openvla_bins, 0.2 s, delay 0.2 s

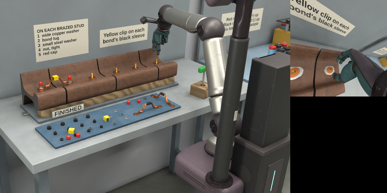R 59 -227 1901, -4 91 41, -14 -41 90, 39, tips 15 20 125, 24 74 125, 6 74 126, -10 40 66, -21 39 59. Base. Camera 1539, 4 -91 -41

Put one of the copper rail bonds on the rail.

128 128 128 128 128 128 109 128 125 128 127 133 129 128 124 126 128 128 128 128 128 128 128 128 128
